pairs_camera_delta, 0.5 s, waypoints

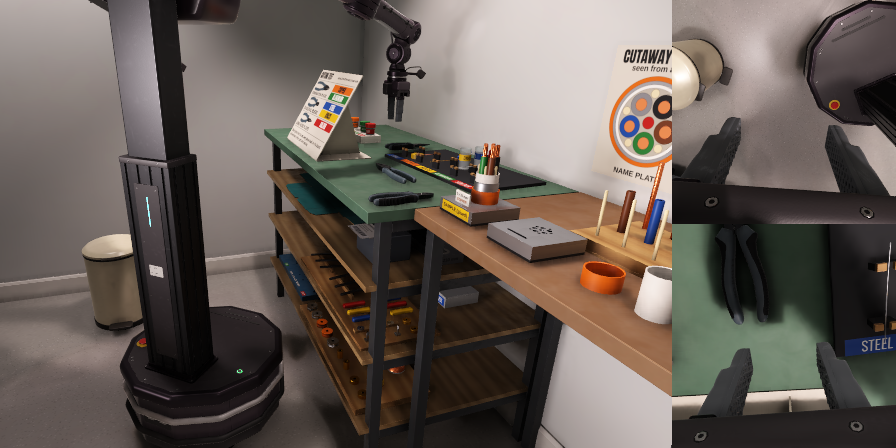R 205 -374 1619, -2 94 35, 34 33 -88, 50. L -601 -391 1602, -2 94 35, 61 29 -74, 66. Base. Camera 1187, 2 -94 -35

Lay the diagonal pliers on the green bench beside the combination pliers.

R: position x=+28 y=+16 z=-110 rotation rx=-0.1 ry=+0.6 rz=+0.1 grip=+13 | L: position x=+0 y=+0 z=-3 | base forward=+0 left=+0 turn_left=+0.0
